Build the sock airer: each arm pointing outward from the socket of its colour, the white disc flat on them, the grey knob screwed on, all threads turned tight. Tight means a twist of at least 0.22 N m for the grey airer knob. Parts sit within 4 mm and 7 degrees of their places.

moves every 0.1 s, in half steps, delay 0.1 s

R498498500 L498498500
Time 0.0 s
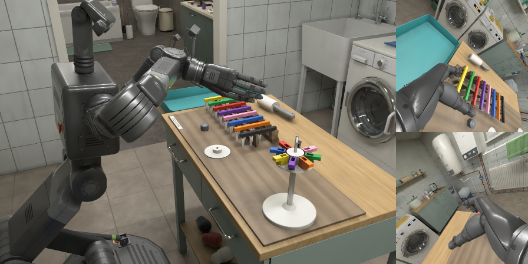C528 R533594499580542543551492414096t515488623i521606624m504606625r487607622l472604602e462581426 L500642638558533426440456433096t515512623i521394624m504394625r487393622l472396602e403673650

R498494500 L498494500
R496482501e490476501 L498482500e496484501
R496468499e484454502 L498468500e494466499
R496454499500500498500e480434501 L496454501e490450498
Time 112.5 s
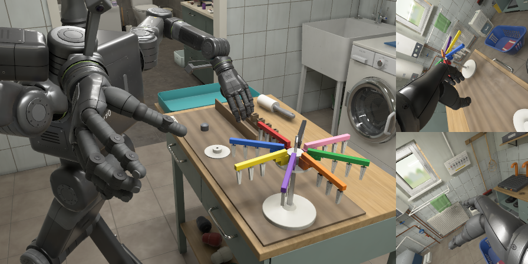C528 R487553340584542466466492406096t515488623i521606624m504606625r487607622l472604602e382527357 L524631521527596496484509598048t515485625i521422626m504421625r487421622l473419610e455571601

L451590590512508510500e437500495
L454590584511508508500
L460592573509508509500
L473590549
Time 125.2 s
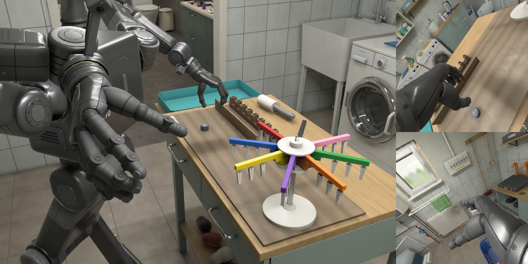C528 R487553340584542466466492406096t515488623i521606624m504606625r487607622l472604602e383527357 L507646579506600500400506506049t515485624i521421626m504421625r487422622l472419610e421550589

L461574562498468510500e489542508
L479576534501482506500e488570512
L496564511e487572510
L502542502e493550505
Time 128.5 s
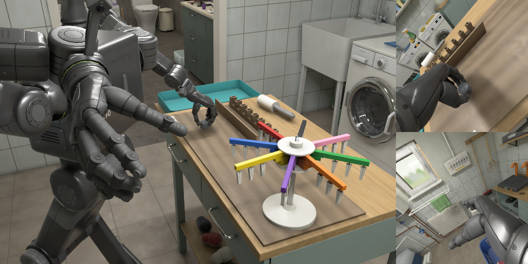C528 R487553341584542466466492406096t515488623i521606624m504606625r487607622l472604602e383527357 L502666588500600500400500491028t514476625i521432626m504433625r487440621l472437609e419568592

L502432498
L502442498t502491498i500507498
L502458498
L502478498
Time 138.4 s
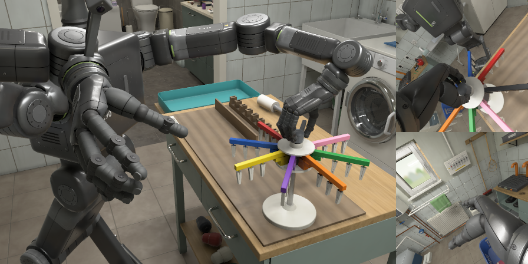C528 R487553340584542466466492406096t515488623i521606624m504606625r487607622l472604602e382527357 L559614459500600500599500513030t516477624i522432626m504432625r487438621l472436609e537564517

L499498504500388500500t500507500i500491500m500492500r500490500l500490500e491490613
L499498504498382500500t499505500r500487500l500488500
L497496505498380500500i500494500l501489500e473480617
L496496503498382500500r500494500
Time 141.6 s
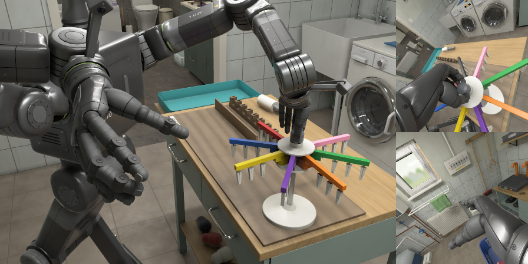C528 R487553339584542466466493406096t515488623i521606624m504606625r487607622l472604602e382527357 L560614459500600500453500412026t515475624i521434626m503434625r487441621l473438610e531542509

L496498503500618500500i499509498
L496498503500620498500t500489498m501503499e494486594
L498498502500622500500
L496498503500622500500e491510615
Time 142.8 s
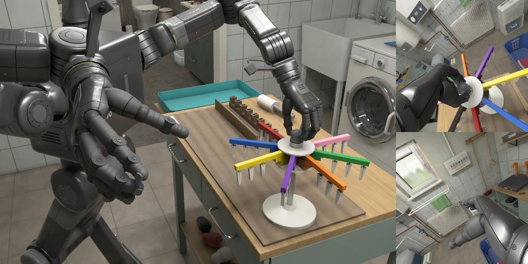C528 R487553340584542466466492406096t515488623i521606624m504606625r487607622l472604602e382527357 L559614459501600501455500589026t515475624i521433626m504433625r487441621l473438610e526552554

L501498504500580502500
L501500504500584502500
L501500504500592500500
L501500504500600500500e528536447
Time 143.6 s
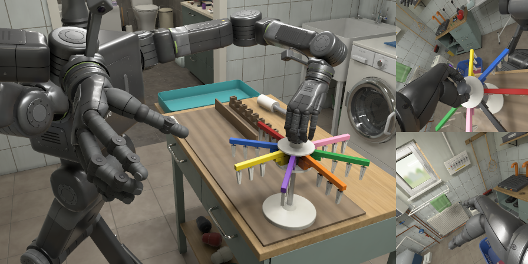C528 R487553340584542466466492406096t515488623i521606624m504606625r487607622l472604602e382527357 L559614459500600500577500564026t515475624i521433626m504433625r487441621l473438610e536566534

L500500502500622500500
L500500502502618500500
L498498502502582500500e498496421
hold
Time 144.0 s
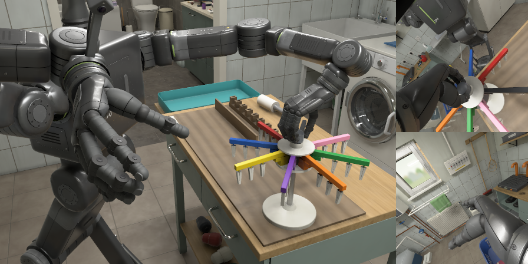C528 R487553340584542466466492406096t515488623i521606624m504606625r487607622l472604602e383527357 L559614459499600499600501496026t516475625i521434626m504434625r487441621l473438610e537566514

hold
hold
hold
L498500502502494498500t500493499i500505499m500501500
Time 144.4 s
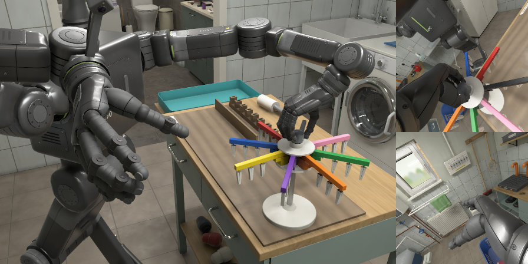C528 R487553340584542466466492406096t515488623i521606624m504606625r487607622l472604602e382527357 L559614459500600500600500492026t516475625i521434626m504434625r487441621l473438610e537566513

L498500502500490500500t500499500i500501500m500501500
L498500502500486500500t500501500i500499500m500499500r500499500l500499500
L498500502500478500500t500501500i500498500m500498500r500498500l500498500
L498500502500446498500t501502500i500497500m500497500r500497500l500497500
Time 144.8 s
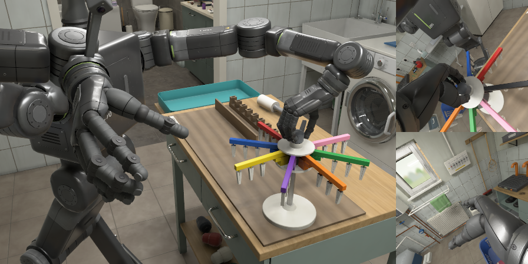C528 R487553340584542466466492406096t515488623i521606624m504606625r487607622l472604602e382527357 L559614459500600500600500502030t515477625i521433626m504433625r487440621l473437610e537566515

L498498502500410498500t501502500i500497500m500497500r500496500l500496500e499496587
L499498504498388500500t500507500i500491500m500492500r500488500l501490500
L499496504498382500500t499505500i500492499r500487500l500489500e483490618
L499498504498380500500i500495499r500489500l500489500
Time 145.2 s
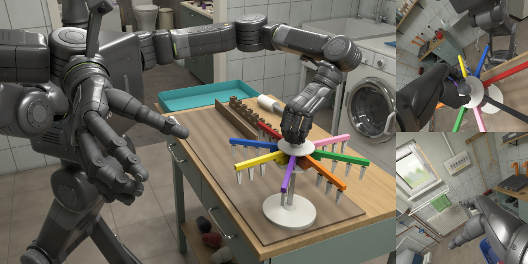C528 R487553340584542466466492406096t515488623i521606624m504606625r487607622l472604602e382527357 L559615459500600501577499564042t516482625i521425626m504426625r487429621l473428610e536566534

L498496502498380500500r500494500e468478608
L496496501498388500500
L498496498498396498500e467460566
L498498498498406498500e470452545
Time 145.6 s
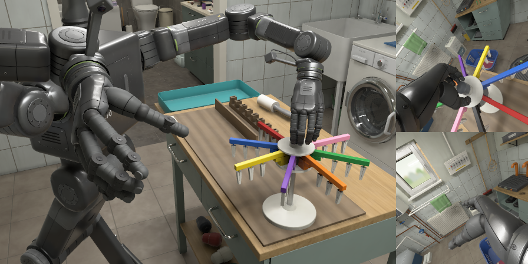C528 R487553340584542466466492406096t515488623i521606624m504606625r487607622l472604602e382527357 L559615459500600501511499599045t515483625i521424625m504424625r487424621l473422610e530560551

L498496498498414500500
L498496500498422500500e479444509
L500498500498424500500
L500498500498424500500e495470491
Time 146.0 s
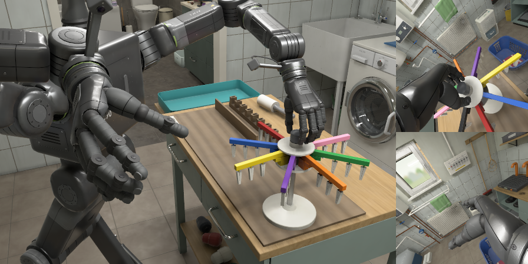C528 R487553340584542466466492406096t515488623i521606624m504606625r487607622l472604602e382527357 L559614459500600500457500590045t515483625i521424625m504424625r487424621l473422610e526550554

L500498498500422500500e506500489
L502498500500418500500
L502500500500406500500
L502498500500396500500
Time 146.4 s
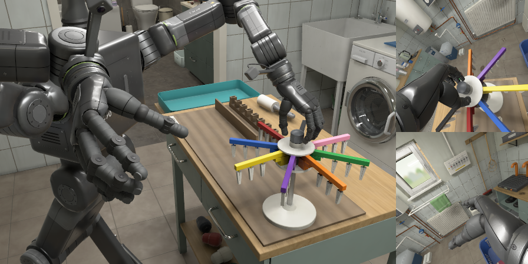C528 R487553340584542466466492406096t515488623i521606624m504606625r487607622l472604602e382527357 L559614459500600500415499553045t515483625i521424625m504424625r487424621l473422610e528548549

L502498498500386500500e520470404
L502498498500382500500
L502498500500382500500e511474385
L502500502502382500500
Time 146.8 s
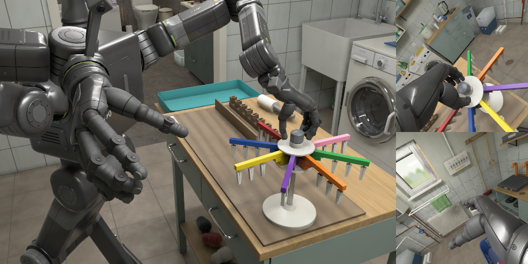C528 R487553340584542466466492406096t515488623i521606624m504606625r487607622l472604602e382527357 L559614459500600499402500478045t515483625i521424625m504424625r487424621l473422610e531543530

L500498502502382500500
L498500502500382502500t500494500i500504500m500504500r500504500l500502500e504512404
L499500504500382502500t500493500i500505500m500505500l500503500e499512413
L501500504500396502500t500493500m500505500r500504500e493504426
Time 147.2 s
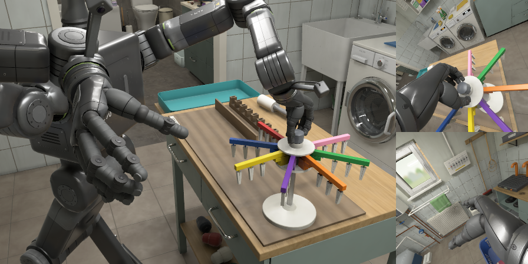C528 R487553340584542466466492406096t515488623i521606624m504606625r487607622l472604602e382527357 L560614459500600500449500414037t515479625i521427625m504427625r487426621l473423610e532544511

L500498502500436500500t500494500i500505500m500505500r500504500l500503500
Lt500495500i500505500m500505500r500504500l500503500
Lt500495500m500505500r500504500l500504500
L499498504500502500500t500499500i500499500m500505500r500504500l500504500
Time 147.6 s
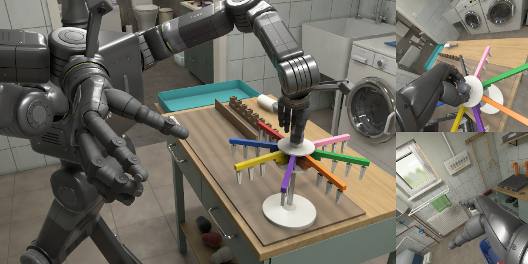C528 R487553340584542466466492406096t515488623i521606624m504606625r487607622l472604602e383527357 L560614459500600500475500403028t515475625i521431625m504432626r487431621l473427610e531545505

Lt500494498i500501499m500500499r500506500l500507500
L498498502500516500500t500490497i500504499m500500499
L498500502500554500500t500488497m500501499
L499498504500592500500t500491498e496474557
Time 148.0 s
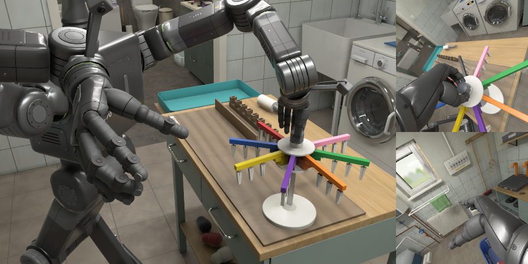C528 R487553339584542466466493406096t515488623i521606624m504606625r487607622l472604602e382527357 L560614458500600500460500408027t515473624i521431625m504432625r487437621l472434610e531544507

L499498504500614500500
L499498504500620500500i500505499m500503499
L501498504500620500500t500490498
L500498502498620500500t500489497i500506499
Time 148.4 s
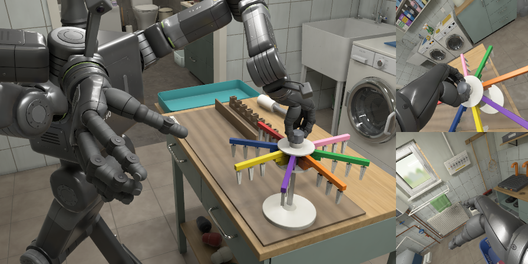C528 R487553340584542466466492406096t515488623i521606624m504606625r487607622l472604602e383527357 L559614459500600501407500464026t516473624i521431625m504432625r487437621l472434610e530541524

L498498502498620500500t499488497
L498498502498620500500e485528614
L500498502498612500500t499489497
L500498502498604500500
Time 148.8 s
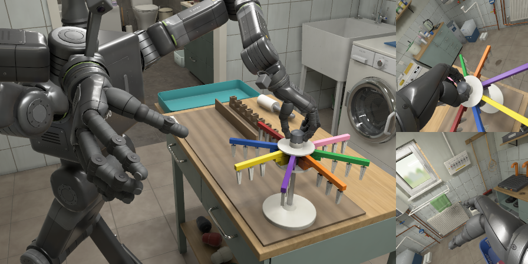C528 R487553340584542466466492406096t515488623i521606624m504606625r487607622l472604602e382527357 L559614459500600501409499542026t515472624i521431625m504432625r487437621l472434610e528546546

L500498502498594500500
L500498500498584500500e491524538
L500498500500580500500
L500498500500578500500e502524512
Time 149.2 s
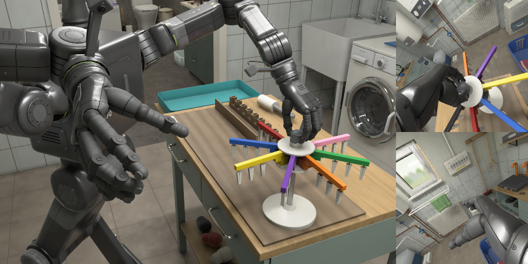C528 R487553340584542466466492406096t515488623i521606624m504606625r487607622l472604602e382527357 L559615459500600500449499586026t515472624i521431625m504432625r487437621l472434610e527552554

L500498500500576500500
L500498500498576498500
L498498500500582500500e521540477
L498498500500594500500
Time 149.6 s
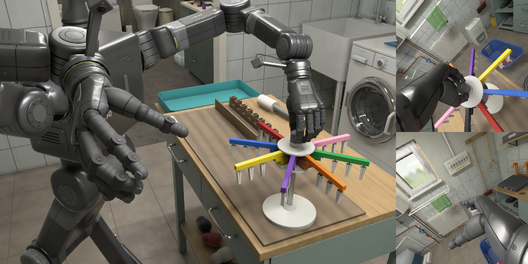C528 R487553340584542466466492406096t515488623i521606624m504606625r487607622l472604602e382527357 L559615459500600500499500600026t515472624i521431625m504432625r487437621l472434610e529559553

L498498500500604500500e531534439
L498498500500614500500
L498498500500620500500e531516396
L498500500500622500500
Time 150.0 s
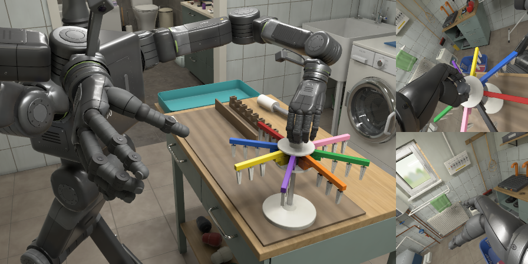C528 R487553340584542466466492406096t515488623i521606624m504606625r487607622l472604602e382527357 L559615459500600500567500574026t515473624i521431625m504432625r487437621l472434610e535565538

L498498500500622500500
L496498501502622498500e507500382
L496498503502608498500
L496498503502566500500
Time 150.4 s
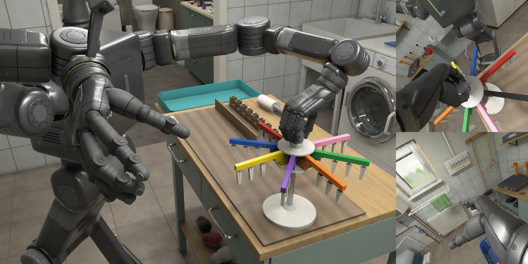C528 R488553340584542466466492406096t515488623i521606624m504606625r487607622l472604602e382527357 L560615459500600499600500504026t515473624i521432625m504433625r487437621l472434610e537566516

L496498503502528500500
hold
hold
L497498505502494498500t501489498
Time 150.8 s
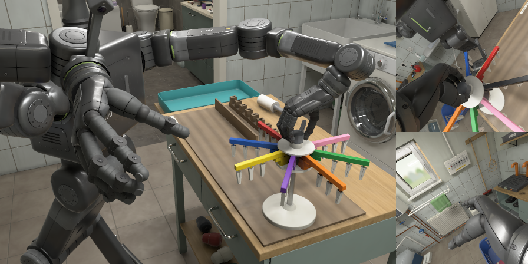C528 R487553340584542466466492406096t515488623i521606624m504606625r487607622l472604602e382527357 L559615459499600499600501492026t515474624i521432625m504433625r487437621l472434610e537566512

L499496504502488498500t500495499i500502500m500501500
L499496504502484498500t501500500i500499500m500499500
L499498504502476498500t500501500r500499500l500499500
L499498504502444498500t501501500i500498500m500498500r500498500l500498500e501492548
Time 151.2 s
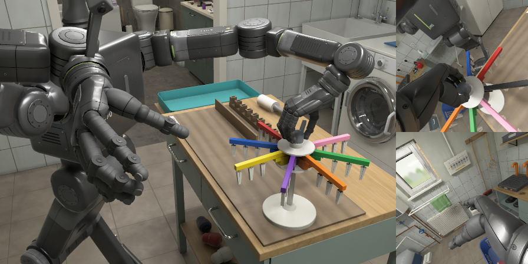C528 R487553340584542466466492406096t515488623i521606624m504606625r487607622l472604602e382527357 L559614459499600500600501502029t515476625i522432625m504433625r487437621l472434610e537566515

L499498504500410498500t501501500i500497500m500497500r500497500l500496500
L499498506500388498500t501503500i500495500m500495500r500495500l500495500
L499498504500382500500t501507499i500494500m500493500r500489500l500489500e483494618
L499498504500380500500t500506500r500490500
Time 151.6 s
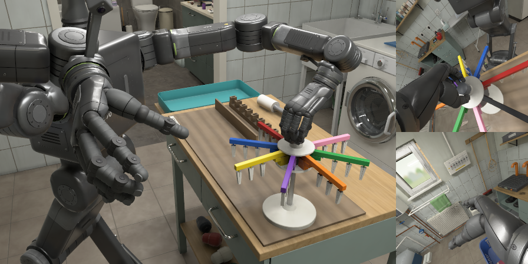C528 R487553340584542466466492406096t515488623i521606624m504606625r487607622l472604602e382527357 L559615459500600501577499564038t515480625i522427625m504427625r487431621l472427610e536565534

L498498500498382500500t500503500e467474606
L498498500498384498500r500497500
L498496498498388498500m500499500e464454570
L498496500498400498500i499499500
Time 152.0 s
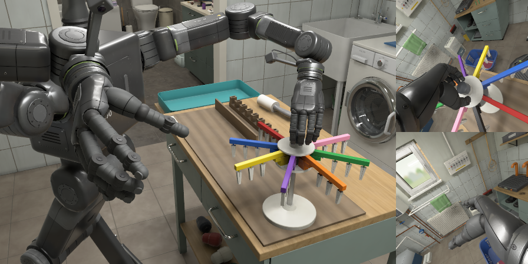C528 R487553340584542466466492406096t515488623i521606624m504606625r487607622l472604602e382527357 L559615459500600501510499600044t515483625i522424625m504424625r487424621l472421610e530559551

L498496500498414498500e473442524
L498498500498422500500
L500498498498424500500
L500500498498424500500e495472491
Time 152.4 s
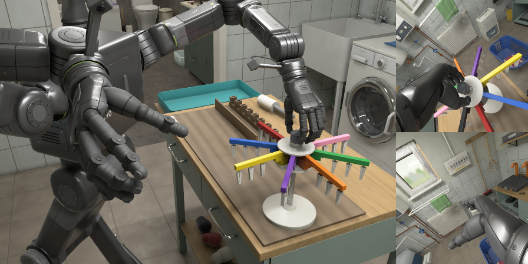C528 R487553340584542466466492406096t515488623i521606624m504606625r487607622l472604602e382527357 L559614459500600500455500589044t515483625i521424625m504424625r487423621l472421610e526548553

L500498498500424500500e506500487
L500498500500416500500
L502498500500408500500
L502498500500398500500
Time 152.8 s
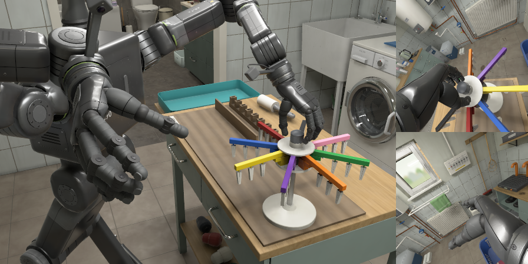C528 R487553340584542466466492406096t515488623i521606624m504606625r487607622l472604602e382527357 L559614459500600500414499552044t515483625i521424625m504423625r487423621l472421610e527547548

L502498498500390500500e518470406
L502498500500384500500e514468391
L502498500500382500500
L502500502502382500500
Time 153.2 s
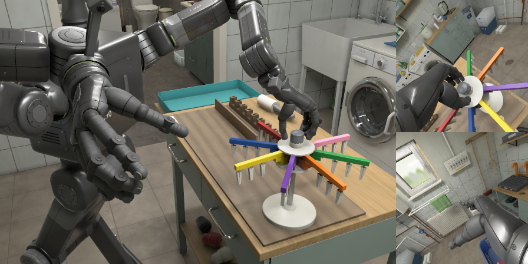C528 R487553340584542466466492406096t515488623i521606624m504606625r487607622l472604602e382527357 L559614459500600499402500478044t515483625i521424625m504423625r487423621l472421610e530541529

L500500502502380500500e506502394
L500500502500382502500t500495500i500504500m500504500r500504500l500503500
L501500504500382502500t500494500i500505500m500505500r500505500
L499500504500398502500i500505500e502524435
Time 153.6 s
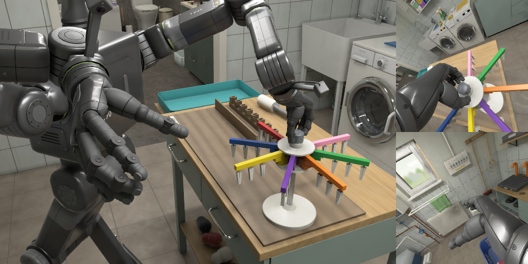C528 R487553340584542466466492406096t515488623i521606624m504606625r487607622l472604602e382527357 L560614459500600500448500414038t515479625i521427625m504427625r487426621l472423610e532544511

L499500504500442500500t500495500i500505500m500505500r500504500l500503500
L498498502500480500500t500496500i500505500m500505500r500504500l500503500
L499498504t500496500i500505500m500505500r500504500l500503500
L498498502500502500500t499500500i501500500m500505500r500504500l500504500
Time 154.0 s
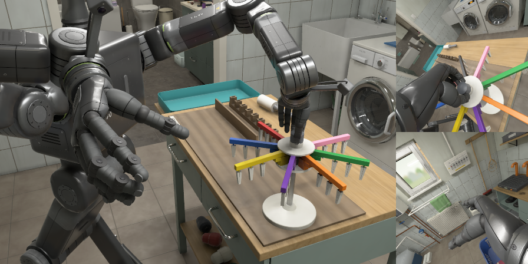C528 R487553340584542466466492406096t515488623i521606624m504606625r487607622l472604602e382527357 L560614459500600500472500404029t516475625i521431626m504432625r487431621l472427610e531545506

Lm500505500r500504500l500504500
L498498502500518500500t500496499i500503499m501500500r500506500l500507500
L500498502500558500500t500491498i499506499m500501499l500507500
L500498502498596500500e496476557
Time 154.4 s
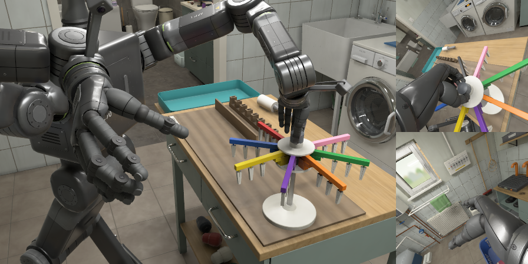C528 R487553340584542466466492406096t515488623i521606624m504606625r487607622l472604602e382527357 L560614459500600500458500409028t516475625i521432625m504433626r487437621l472434610e531545509

L498498502500616500500t500491498m500502499
L497498505500620500500m501503499
L497498505500620500500t499490498i500505499e495496602
L499498504498620500500t498489498i500506499
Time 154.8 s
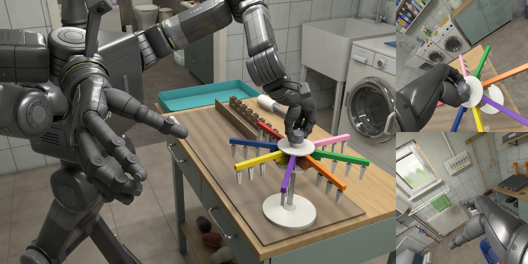C528 R487553340584542466466492406096t515488623i521606624m504606625r487607622l472604602e382527357 L559615458500600501405500468026t517474624i521432626m504433625r487438621l472436610e531542526

L498498502498620500500t498489497e487516613
L499498504498616500500m500504498
L499498504500610500500
L499498504498604500500e483532577
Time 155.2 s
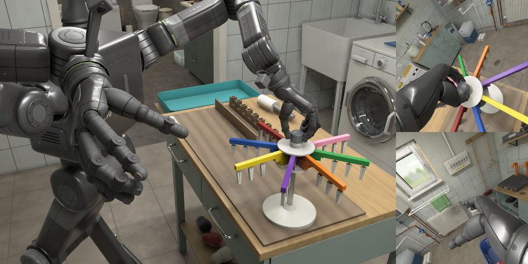C528 R487553340584542466466492406096t515488623i521606624m504606625r487607622l472604602e382527357 L559615459500600501411499545025t516472624i521432626m504432625r487438621l472436610e528546546

L501498504498594500500
L501498504498586500500
L500498502498582500500
L500498502498578500500
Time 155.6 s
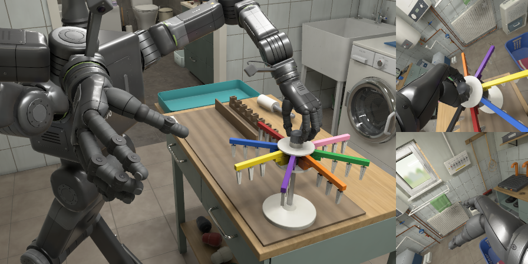C528 R487553340584542466466492406096t515488623i521606624m504606625r487607622l472604602e382527357 L559615459500600501452499588025t516473624i521432626m504432625r487438621l472436610e527552554

L502498502498580500500t498492498
L502498502500582500500t499494498i500505498m500504499
L500498502500588500500
L500498502500598500500t499492498i500506498
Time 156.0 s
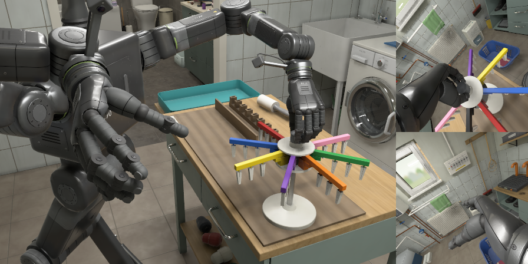C528 R487553340584542466466492406096t515488623i521606624m504606625r487607622l472604602e382527357 L559615459500600501506499600026t516473624i521432625m504432625r487438621l472436610e530561552

L500498502500608500500t499490498i500506499e532532429
L500498502500614500500t499491498i500505499
L500498502500620500500t499490498i500506499e530510388
L500498502500622500500m500504499
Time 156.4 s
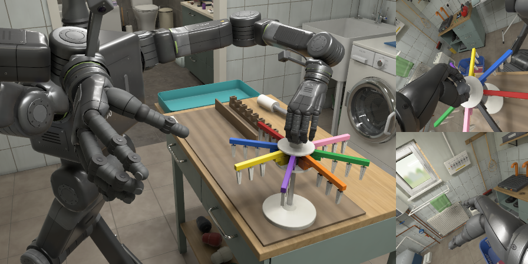C528 R487553340584542466466492406096t515488623i521606624m504606625r487607622l472604602e382527357 L559615459500600500573500569026t516473624i522433625m504432625r487438621l472436610e536566536

L500498500500622500500
L500498500502620500500e504496378
L498498500502594498500
L498498500502548498500
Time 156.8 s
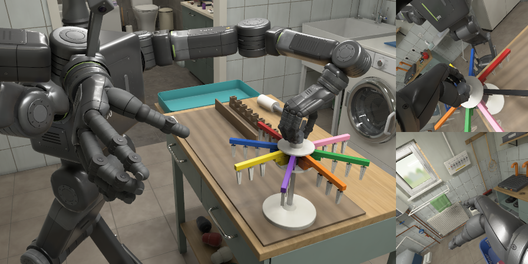C528 R487553340584542466466492406096t515488623i521606624m504606625r487607622l472604602e382527357 L560615459499600499600501499025t516474624i522433625m503433625r487438621l472436610e537566514

hold
hold
hold
L498498500502494498500t498492498i499503499m501502499
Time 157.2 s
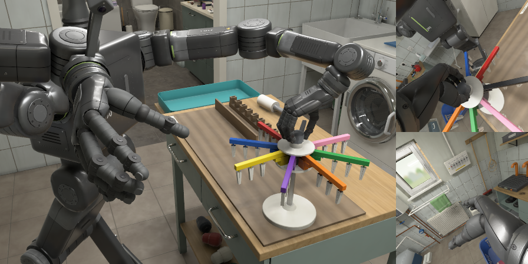C528 R487553340584542466466492406096t515488623i521606624m504606625r487607622l472604602e382527357 L560615459499600499600501492025t516474624i522434625m503433625r487438621l472436610e537566513

L496498501502488498500t499498500i500501500m500501500
L496498501502486498500t500501500i500499500m500499500r500499500l500499500
L498500500502478498500t500501500i500498500m500498500r500498500l500498500
L498500502502446498500t500501500i500497500m500497500r500497500l500497500
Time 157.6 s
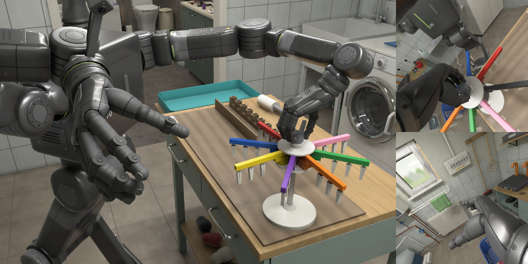C528 R487553340584542466466492406096t515488623i521606624m504606625r487607622l472604602e382527357 L559615459500600500600500502029t516476625i522432625m504432625r487438621l472435610e538567515

L498500502500410498500t500501500i500497500m500497500r500497500l500497500e499498587
L499498504498388500500t500505500i500494500m500494500r500492500l500492500
L499498506498380500500t500507499i500493500m500493500r500489500l501489500
L499496504500380500500t499506499m500495500r500490500l500489499e475486615
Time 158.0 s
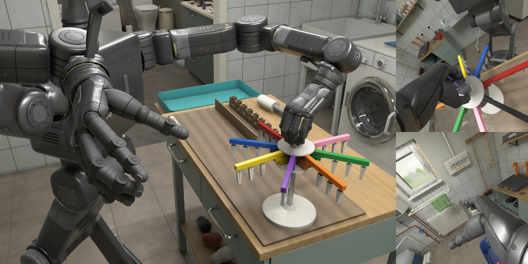C528 R487553340584542466466492406096t515488623i521606624m504606625r487607622l472604602e382527357 L559615459500600501577500564039t516481625i522426625m504426625r487430621l472427610e536567534

L498496502500382500500t499503500i499498500r500494500
L498498500498388500500t499500500
L498498498498394498500e466458570
L498498498498404498500t500499500
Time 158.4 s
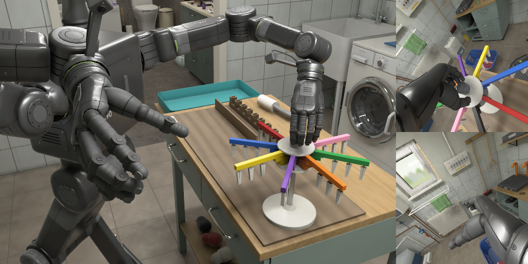C528 R487553340584542466466492406096t515488623i521606624m504606625r487607622l472604602e382527357 L559615459500600501511499599044t515483624i521424625m504424625r487424621l472421609e530561551

L498496500498414498500
L498498500498418500500e479446511
L498498500498422500500
L500498498500422500500e496470488
